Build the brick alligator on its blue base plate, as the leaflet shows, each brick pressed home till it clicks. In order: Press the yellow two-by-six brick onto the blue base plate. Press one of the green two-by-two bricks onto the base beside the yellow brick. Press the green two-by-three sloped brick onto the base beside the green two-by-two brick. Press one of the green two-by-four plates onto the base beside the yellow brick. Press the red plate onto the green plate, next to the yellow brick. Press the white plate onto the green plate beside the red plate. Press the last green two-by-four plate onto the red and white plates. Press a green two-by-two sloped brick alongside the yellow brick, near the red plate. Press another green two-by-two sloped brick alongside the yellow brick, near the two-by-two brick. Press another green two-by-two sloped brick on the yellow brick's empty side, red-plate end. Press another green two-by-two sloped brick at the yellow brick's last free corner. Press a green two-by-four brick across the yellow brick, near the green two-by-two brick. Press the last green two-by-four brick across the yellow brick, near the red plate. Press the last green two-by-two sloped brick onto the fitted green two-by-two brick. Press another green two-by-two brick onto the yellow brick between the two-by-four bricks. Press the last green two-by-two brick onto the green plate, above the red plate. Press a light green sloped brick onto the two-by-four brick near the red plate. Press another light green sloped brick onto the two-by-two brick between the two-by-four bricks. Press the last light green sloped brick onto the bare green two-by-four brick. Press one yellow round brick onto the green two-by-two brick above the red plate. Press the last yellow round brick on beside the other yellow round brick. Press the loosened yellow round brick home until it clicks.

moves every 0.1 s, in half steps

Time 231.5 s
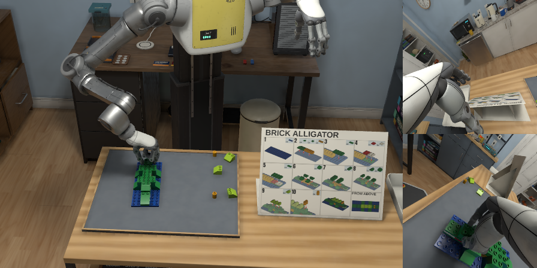C536 R452794608500600500600500501013t515530634i518572635m507548568r489547560e382735679 L581671600500600500465500594104t509510633i525388635m506387635r489387631e645641674

Rt500526491
R502498504t501526491
R502502504t501526491
R502504504t501526491i503474491
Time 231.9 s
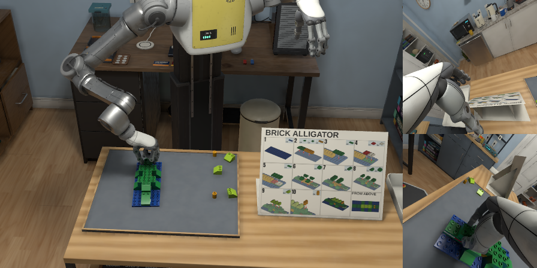C536 R452794608501600500600499502013t515530634i518572635m507548568r489547560e381735679 L581670600500600500465500594104t509510633i525388635m506387635r489387631e645641674

R502510504t501526491
R499516503t501526491
R499520503t501526491
R502522504t501526491
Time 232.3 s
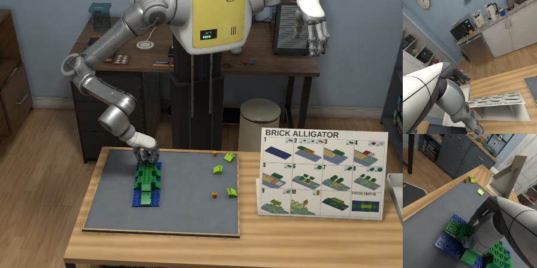C536 R452795608501600499600499502013t515530633i517572635m507548568r489547560e382736679 L582670601500600500465500594104t509510633i525388635m506387635r489387631e645641674

Rt502526491
R499520503t502527491
Rt502527491
Rt502527491
R499516503t502527491
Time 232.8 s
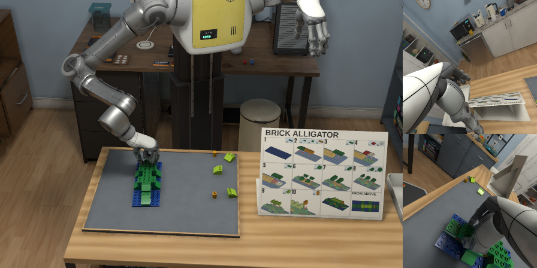C536 R452795608501600499600499502014t515530633i517571635m507548568r489547560e382736678 L582671601500600500465500594104t509510633i525388635m506387635r489387631e645641674

R499508503t502527491
R500498504t502520494i502481494
R500498504t501507498i501493498
Rt500499500i501500500e504506503
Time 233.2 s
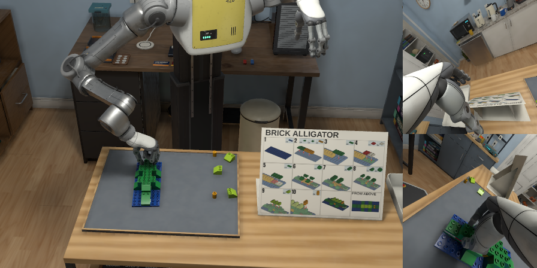C536 R452795608501600500600499502015t515529633i517572635m507548568r489547560e382736678 L581671600500600500465500594104t509510633i525388635m506387635r489387631e645641674

Ri501500500
Rt500499500i500501500
hold
R501496502t500499500i500501500
R501484502t500499500
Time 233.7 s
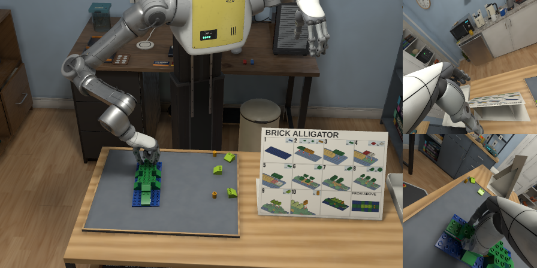C536 R452795609501600500600499502018t515527633i517574635m507548568r489547560e382736679 L581670600500600500465500594104t509510633i525388635m506387635r489387631e645641674

R501470502t500498500i500501500
R508468503500502500500t500497500i500502500
R519474507500506500500t499496500i499503500m500499505r500498504
R548484513498514501500m500498508r500499505
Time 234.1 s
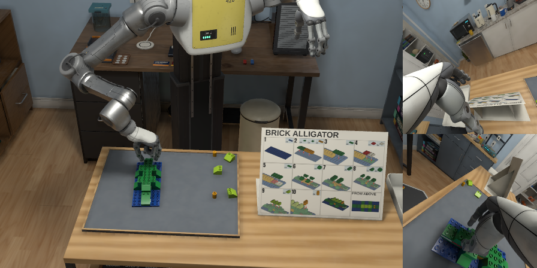C536 R454789609501600500600499500022t514524633i517576635m507548569r489546561e381735678 L581670600500600500465500594104t509510633i525388635m506387635r489387631e645641674

R578494521500522500500i499502500m500498508r500499506e537550509
R603498527500528500500m500500507r500499506e561574513
R619498532500532500500i500501500r500499505e583588516
R628498533498536501500t500500501m500501503r500499504e602592520
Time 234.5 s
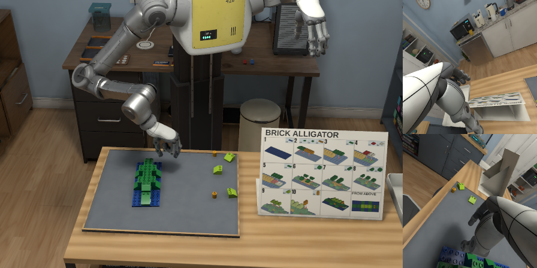C536 R475789614500600500598500480024t514523634i516578635m507547579r489544569e393749681 L581670600500600500465500594104t509510633i525388635m506387635r489387631e645641674

R628498533498536501500r500499502e618590522
R628498533498536501500i500501500e632584526
R625500532500536500500e640574529
R625498532499536498500e646562533
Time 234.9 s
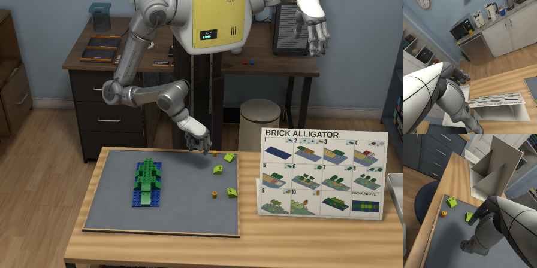C536 R499789620500600500591501457024t514523634i516579635m507547580r489543571e421767687 L582670600500600500465500594104t509510633i525388635m506387635r489387631e645641674

R623500531498534501500e639546532
R610512528498530501500e596524508
R589524524498526501500e547508482
R553528515497516499500e514502478
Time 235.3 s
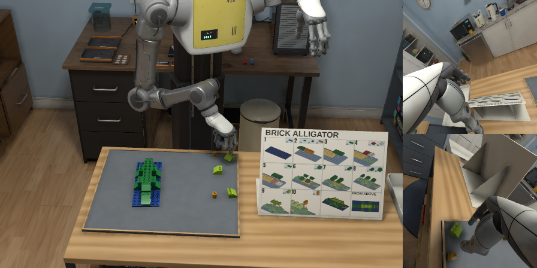C536 R527791626499600500576501435024t514523634i516579635m507547580r489543571e442773689 L582671601500600500465500594104t509510633i525388635m506387635r489387631e645641674

R523522507499508498500e500500487
R506512504e497500493
hold
hold
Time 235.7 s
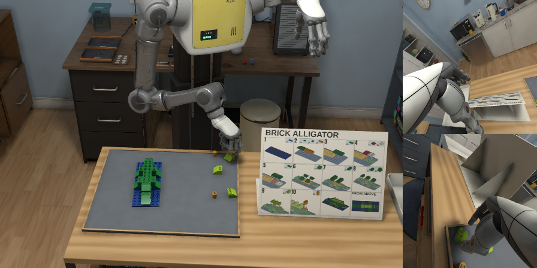C536 R530795627500600500573500432024t514523634i516579635m507547580r489543571e442773688 L582671600500600500465500594104t509510633i525388635m506387635r489387631e645641674

R498500501
hold
hold
R496500500
R496500500
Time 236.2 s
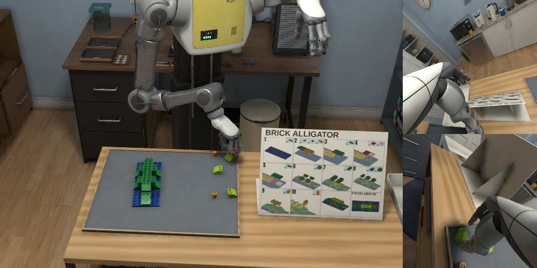C536 R530795627500600500574500432024t514523634i516579635m507547580r489543571e442773688 L582671600500600500465500594104t509510633i525388635m506387635r489387631e645641674

hold
hold
R498504501
R499510503
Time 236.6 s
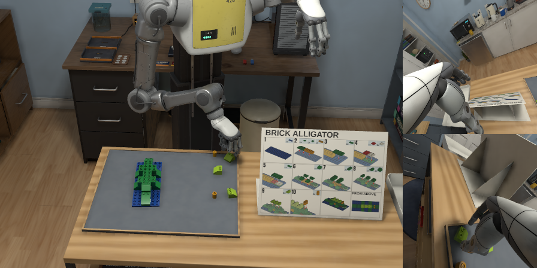C536 R530796627500600500574500432024t514523634i516579635m507547580r489543571e442773688 L582671600500600500465500594104t509510633i525388635m506387635r489387631e645641674

R499518503
R498522501
R500518500
R498512501
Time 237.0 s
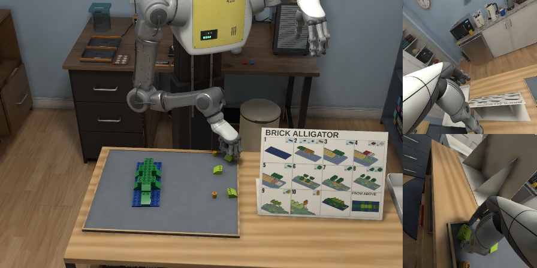C536 R530800627500600500574500432024t514523634i516579635m507547580r489543571e441773689 L582671600500600500465500594104t509510633i525388635m506387635r489387631e645641674

R499506503
R499504503
hold
R498500501
R498500501t501503500
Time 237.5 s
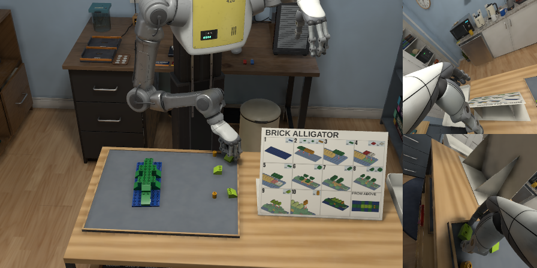C536 R530801627500600500574500432024t514523634i516579635m507547580r489543571e441773689 L582671600500600500465500594104t509510633i525388635m506387635r489387631e645641674

Rt501506500i500496501
hold
Rt501505500i500496500
Rt501505500i500494500
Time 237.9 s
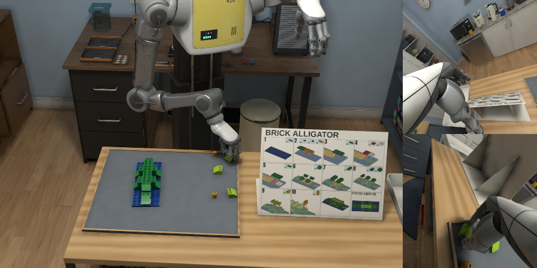C536 R530801627500600500574500432017t515529634i517576636m507547580r489543571e441773689 L582671600500600500465500594104t509510633i525388635m506387635r489387631e645641674

Rt501505500i500493500
Rt500504499i500494499
Rt501515495i502484495m500500498r500500498
Rt502525491i504475491m500500496r500500497
Rt503529489i504473490r500500497
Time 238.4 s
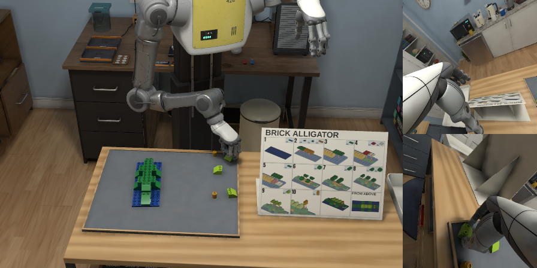C536 R530801627500600500574500432014t515530634i516573635m507547579r489543570e441773689 L582671600500600500465500594104t509510633i525388635m506387635r489387631e645641674

R499496503t503529490i504473490m500500497r500500497
R499484503t503528490m500500497r500500497
R498470501t503528490m500500497r500500497
R493456499500498500500t503529490m500500497r500500497
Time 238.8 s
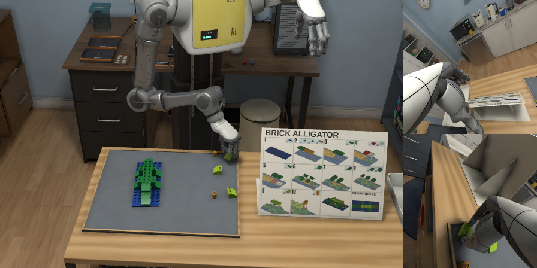C536 R530798627500600500574500432013t515531634i516572635m507547574r489544565e441773689 L582671600500600500465500594104t509510633i525388635m506387635r489387631e645641674

R485450496500496500500t503529490m500500497r500501497
R461450487500488500500t503529490m500500497r500501497
R433456479500482500500t503528490m500500497
R409472472500476500500t502528490m500501497r500501498
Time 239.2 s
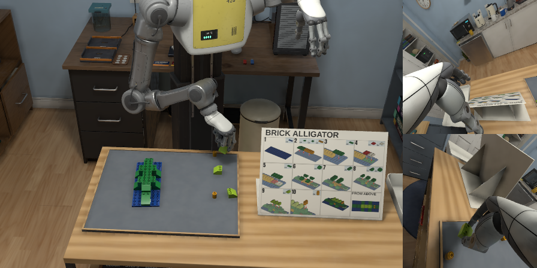C536 R522788624500600500579500438013t515531634i516572635m507547570r489544562e434771682 L582671600500600500465500594104t509510633i525388635m506387635r489387631e645641674

R396490467500472500500t502528490
R393498464500470500500t502528490r500502499
R393498464500468500500t502528490
R393498466500470500500t502528490
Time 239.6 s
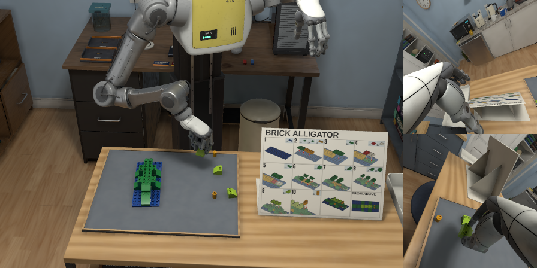C536 R499787617500600499591500458013t515531634i516572635m507548568r489546560e407758674 L581671600500600500465500594104t509510633i525388635m506387635r489387631e645641674

R393498466502470499500t502528490e392408471
R393500466503470501500t502528490e403402473
R393498466501470502500t502528490i505472490e416398471
R393498466500470500500t502528490e427398472
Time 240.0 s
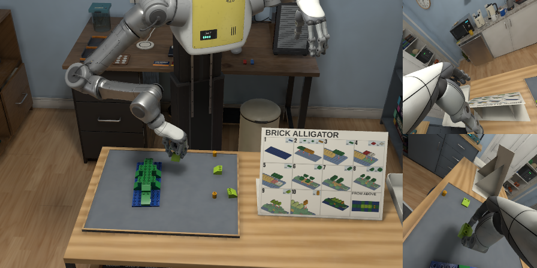C536 R478786610500600499597500477013t515531634i516572635m507548568r489547560e385737669 L581670600500600500465500594104t509510633i525388635m506387635r489387631e645641674

R396498467502470499500t502528490e442406474
R409498472502474499500t502528490
R425498478501480502500t502528490
R454500486501486502500t502528490
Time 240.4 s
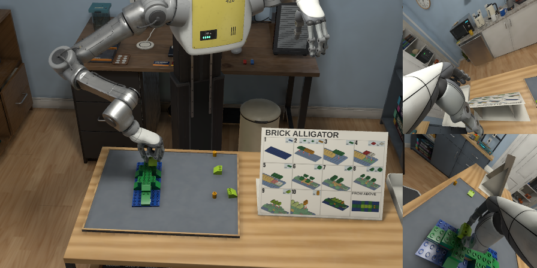C536 R455786602500600499600500499013t515531634i519572636m507548568r489547560e375720665 L581671600500600500465500594104t509510633i525388635m506387635r489387631e645641674

R478500495500492500500t502528490
R493500499t503528490
Rt503528490
R502498504501500502500t503528490
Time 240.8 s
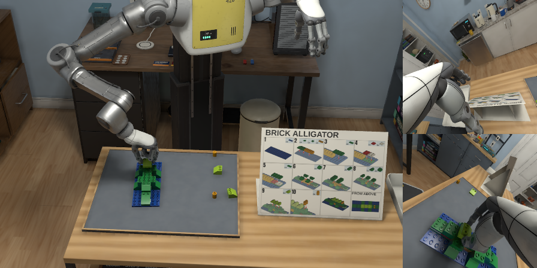C536 R452787601500600499600500502013t515531634i519572636m507548568r489547560e374718665 L581671600500600500465500594104t509510633i525388635m506387635r489387631e645641674

Rt503528490
R501500502500502500500t503528490
R501502502497508499500t503528490
R501504502496514497500t504528490
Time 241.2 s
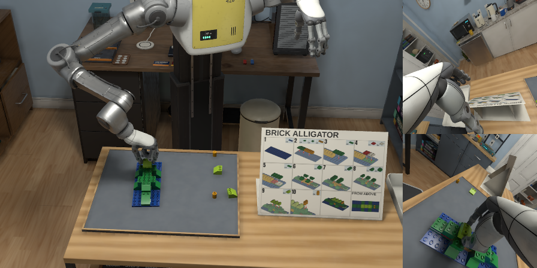C536 R452787600500600499600500500013t515531634i519572636m507548568r489547560e374719665 L581671600500600500465500594104t509510633i525388635m506387635r489387631e645641674

R502504504499512498500t504528490
R502508504t504528490
R503508501t504528490
R501508502t504528490
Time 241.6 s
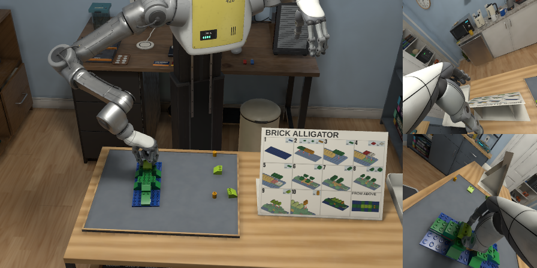C536 R452789601501600499600499495013t515531634i519572636m507548568r489547560e375720667 L581670600500600500465500594104t509510633i525388635m506387635r489387631e645641674

hold
hold
R501500502
R501498502
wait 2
R501502502
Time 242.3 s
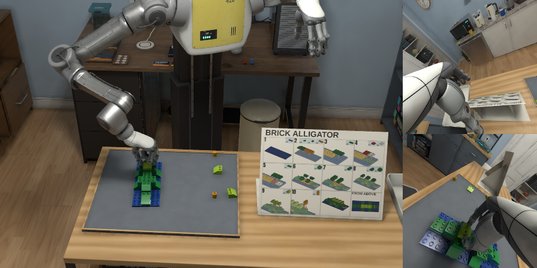C536 R452789600501600499600499495013t515531634i519572636m507548568r489547560e375720667 L581671600500600500465500594104t509510633i525388635m506387635r489387631e645641674

R501506502
R501510502
R501516502
R502520504
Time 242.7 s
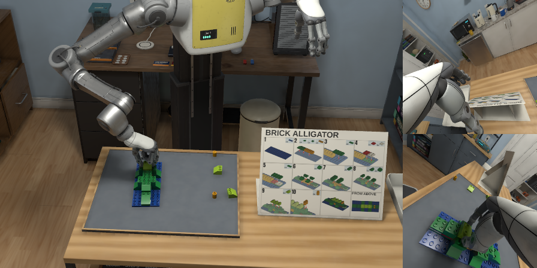C536 R452790600501600499600499495013t515531634i519572636m507548568r489547560e375721667 L581670601500600500465500594104t509510633i525388635m506387635r489387631e645641674

R502522504t503528490
R501522502t503528490
Rt503529490
R499522503500500500500t503529490
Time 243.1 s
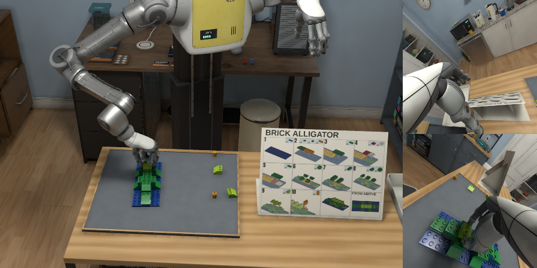C536 R453790600501600498600499495013t515530634i519571635m507548568r489547560e375722667 L582670601500600500465500594104t509510633i525388635m506387635r489387631e645641674

Rt503529490
Rt503529490
R499520503t503529490
R499510503t503529490
R499500503t502522493i500480493
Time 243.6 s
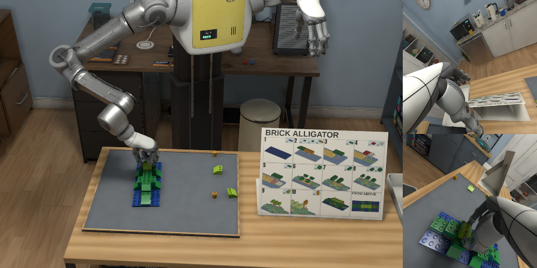C536 R453790600501600498600499495013t515530634i519571635m507548568r489547560e375721667 L582671601500600500465500594104t509510633i525388635m506387635r489387631e645641674

R499498503t501508498i500493498
Rt500499500i501500500
Ri501500500
Rt500499500i501500500
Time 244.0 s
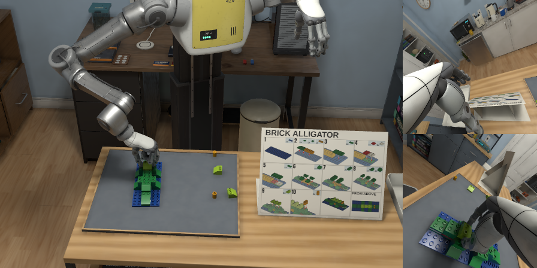C536 R452790600501600498600499495016t515529634i519574635m507548568r489547560e375721667 L581670600500600500465500594104t509510633i525388635m506387635r489387631e645641674

hold
Rt499498500i500502500
Rt500497500
R502496504
R502484504t500499500i500501500
R503470501t499497500i499502500m500499504r500499503
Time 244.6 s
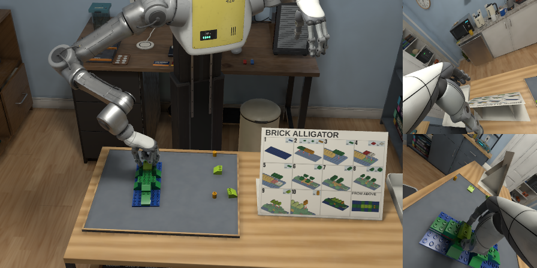C536 R452789600501600498600499495020t514526634i520576635m507548568r489547560e375720667 L581670600500600500465500594104t509510633i525388635m506387635r489387631e645641674

R508468503500504500500i498503500m500499507r500499506
R520474504500512500500i498502500m500498508r500499506
R548486508500532500500t500498500i498501500m499500507r500499506e518542514
R579496514501554502500t500499500i499501500m499500505r500498505e543592531
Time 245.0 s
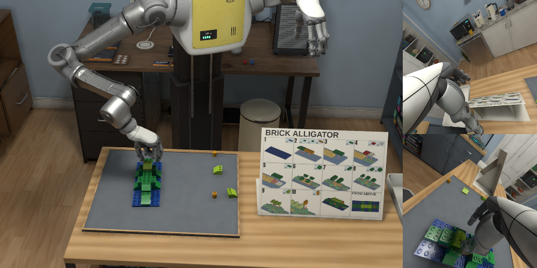C536 R457784601500600499599499483023t514523634i517578635m507546577r489545567e375722668 L581671600500600500465500594104t509510633i525388635m506387635r489387631e645641674

R608500518501572502500i499501500e585642544
R627498516498586501500m500500502r500499502e636674549
R636496516497592499500e681676547
R636498516497592499500e714654541
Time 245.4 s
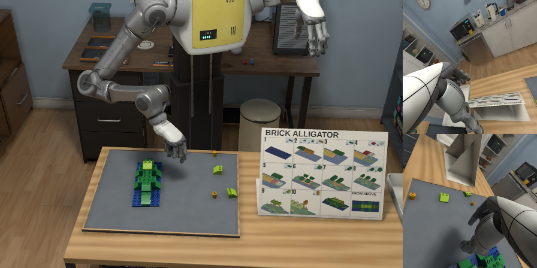C536 R478784603499600500577500437024t514522634i517579635m507547580r489543571e402755678 L581670600500600500465500594104t509510633i525388635m506387635r489387631e645641674

R634514517498592501500
R630528518498590501500e722580539
R619534519500580500500e669542511
R599534518498564501500e609516478
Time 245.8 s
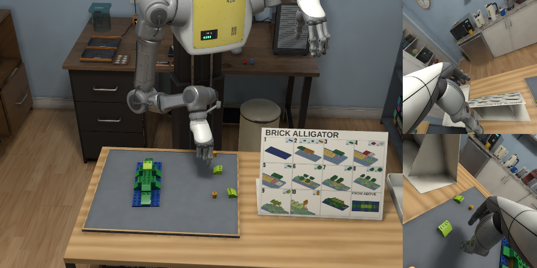C536 R506788607500600500521500402024t514522634i516579635m507547580r489543571e445774685 L582671600500600500465500594104t509510633i525388635m506387635r489387631e645641674

R562530510498542501500e557504471
R529522506500520500500e524500480
R510512502500508500500e508498489
R501502502e505500496
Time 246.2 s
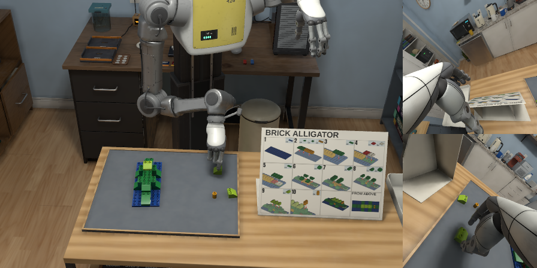C536 R518794608500600500494500400024t514522634i516579635m507547580r489543571e452774681 L582671600500600500465500594104t509510633i525388635m506387635r489387631e645641674

hold
hold
R498504501502498499500e490498489
R497510499502496499500e480496481
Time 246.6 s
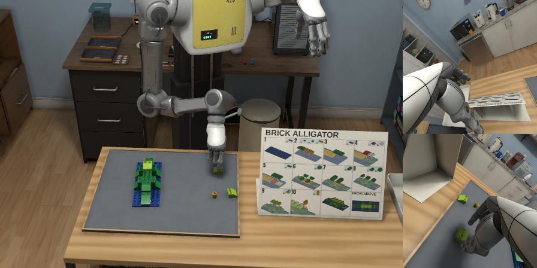C536 R518795608500600500493500400024t514522634i516579635m507547580r489543571e452774681 L582671601500600500465500594104t509510633i525388635m506387635r489387631e645641674

R497518499e474496477
R496524502e480496485
R498520501
R498512501
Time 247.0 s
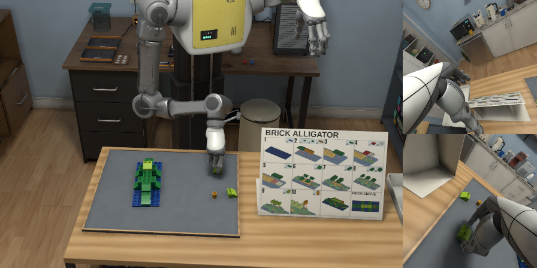C536 R518799608500600500495500400024t514522634i516579635m507547580r489543571e448773678 L582671600500600500465500594104t509510633i525388635m506387635r489387631e645641674

R499508503
R499506503t500502500i500499500
Rt501505500i500495500
R498500501
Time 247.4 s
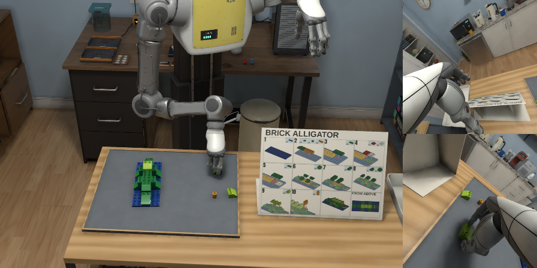C536 R518801608500600501495501400022t514524634i517578635m507547580r489543571e447773678 L582671600500600500465500594104t509510633i525388635m506387635r489387631e645641674

Rt501504500i500495500
Rt501504500i500495500
Ri500495500
Rt500499500i500499500
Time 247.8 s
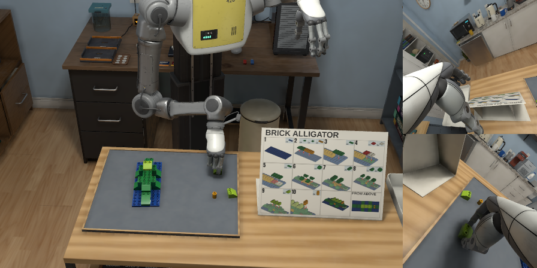C536 R518801608500600500495500400016t515528634i517574636m507547580r489543571e447773679 L582671600500600500465500594104t509510633i525388635m506387635r489387631e645641674

Rt500509498i501490497m500500499r500500499
Rt502520494i503479493m500500497r500500497
Rt503529490i504473490m500500496
R498496501t503528491r500500497
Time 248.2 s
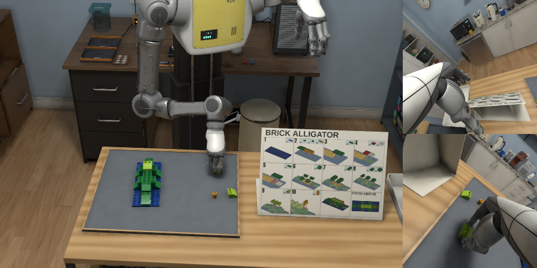C536 R518801608500600500495500400013t515530634i517571635m507547577r489543569e447773679 L582671600500600500465500594104t509510633i525388635m506387635r489387631e645641674

R498484501t503527491m500500497r500500497
R498470501t502527491m500500497r500500497
R494458501500496500500t502527491m500500497r500500497
R484448499500488500500t502527491m500500497r500501497
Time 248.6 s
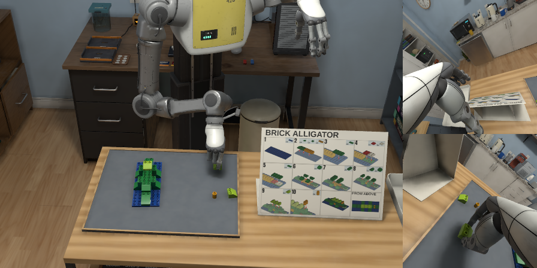C536 R517794608500600500497500400013t515530634i517571635m507547573r490544565e448773678 L582671600500600500465500594104t509510633i525388635m506387635r489387631e645641674

R460444490500472500500t502527491m500500497r500501497e444488466
R435444484500454500500t502527491m500500497r500501497
R410454478502438499500t502527491m500500497
R396466476502426499500t502527491m500501498r500501498
